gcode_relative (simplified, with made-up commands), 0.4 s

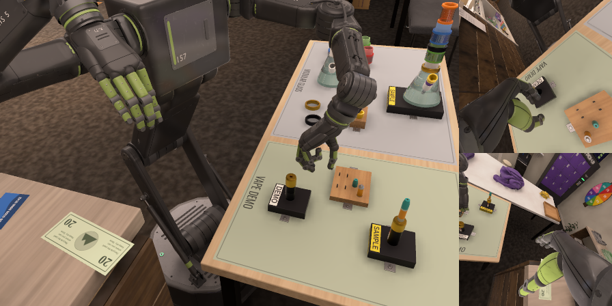R 340 -338 428, 0 0 -100, 100 0 0, 96, tips 15 -12 123, 21 106 124, 4 106 125, -13 107 122, -28 104 102. L 501 33 135, 27 2 -96, 86 44 25, 30, tips 14 -24 124, 24 -70 125, 6 -68 125, -10 -41 60, -22 -40 55. Base. Camera 838 -587 738, -57 53 -63, 72 69 -7

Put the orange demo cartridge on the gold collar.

T2 G91 G1 X34.0 Y34.3 Z-9.7 A-3.8 B4.9 C32.6 S31.0
T2 M100 (index) 0.0 1.0 -0.5
T2 M100 (ring) 0.0 0.7 3.2
T2 M100 (little) 0.1 1.0 4.2
M100 (base) 0.0 -0.1 0.0
